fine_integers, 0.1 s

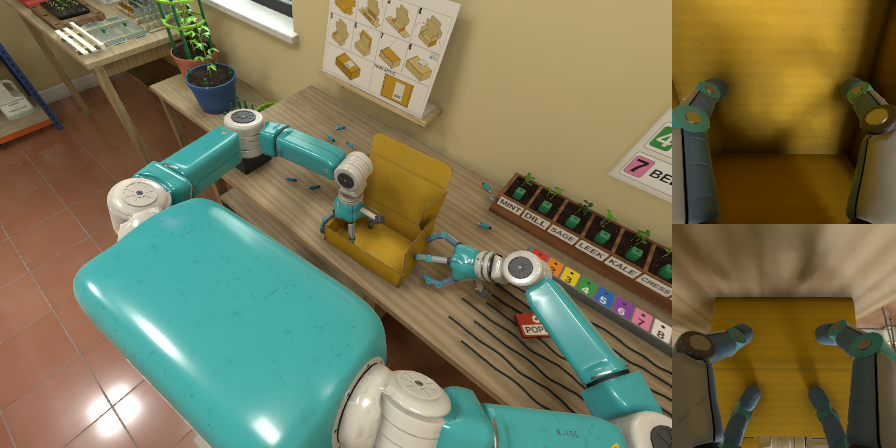R 420 -180 78, 3 81 -59, -69 45 57, 71, tips 0 -43 123, 43 0 123, 0 42 122, -41 0 123. L 419 50 15, 0 2 -100, -72 -69 -2, 119, tips 0 66 123, 66 0 123, 0 -66 124, -66 0 123. Base. Camera -51 -229 733, 51 34 -79, 59 -81 3
42029,-17991,7838,-9202,23411,11662,7112,0,-4290,12296,4273,0,12285,0,4163,12228,-4077,0,12299,41873,5016,1479,-28692,12240,72,11898,0,6627,12312,6613,0,12333,0,-6611,12358,-6619,0,12294,0,0,0

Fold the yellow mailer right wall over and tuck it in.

42553,-15943,7539,-9405,23908,11001,7222,0,-4308,12296,4328,0,12269,0,4281,12284,-4294,0,12369,41784,5000,656,-28490,12155,381,11605,0,6425,12405,6727,0,12344,0,-6516,12356,-6544,0,12351,-3,0,0
